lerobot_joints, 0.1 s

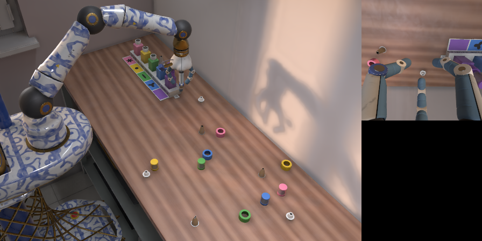R joints -20 48 -44 72 34 73 -85, 618 -38 158, -1 1 -100, 48 88 1, 48, tips 0 -32 146, 28 16 147, -28 16 147. Torso joints 576. Base. Camera -40 -1085 1110, 39 62 -69, 85 -53 1
{"j1.pos": -20.0, "j2.pos": 48.4, "j3.pos": -43.8, "j4.pos": 72.1, "j5.pos": 33.6, "j6.pos": 72.6, "j7.pos": -85.3, "grip.pos": 34, "thumb_x.pos": 0.0, "thumb_y.pos": -32.1, "thumb_z.pos": 146.4, "index_x.pos": 27.7, "index_y.pos": 16.4, "index_z.pos": 146.8, "middle_x.pos": -27.6, "middle_y.pos": 15.8, "middle_z.pos": 146.6, "t1.pos": 576.2, "forward.pos": 0.0, "left.pos": 0.0, "turn_left.pos": 0.0}

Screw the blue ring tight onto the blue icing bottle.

{"j1.pos": -14.4, "j2.pos": 48.7, "j3.pos": -42.1, "j4.pos": 74.5, "j5.pos": 33.2, "j6.pos": 69.3, "j7.pos": -95.2, "grip.pos": 34, "thumb_x.pos": 0.0, "thumb_y.pos": -32.2, "thumb_z.pos": 146.3, "index_x.pos": 27.8, "index_y.pos": 16.5, "index_z.pos": 146.8, "middle_x.pos": -27.7, "middle_y.pos": 15.9, "middle_z.pos": 146.6, "t1.pos": 575.8, "forward.pos": 0.0, "left.pos": 0.1, "turn_left.pos": 0.0}
